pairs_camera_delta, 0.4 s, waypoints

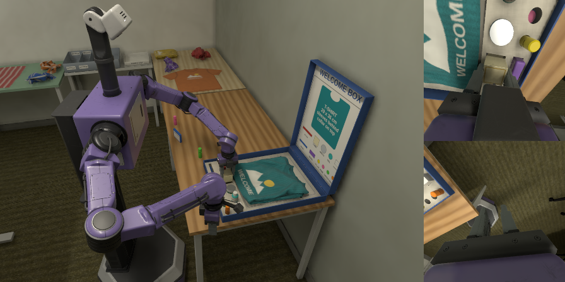R 5 311 1015, 1 81 59, -10 59 -80, 30. L 78 166 1431, 0 81 59, -97 14 -19, 46. Base. Camera 1056, 0 -80 -59

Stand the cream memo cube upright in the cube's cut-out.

R: position x=+1 y=-1 z=+0 rotation rx=+0.2 ry=-0.1 rz=-0.1 | L: position x=-1 y=+7 z=+2 grip=-3 | base forward=-1 left=+0 turn_left=+0.0
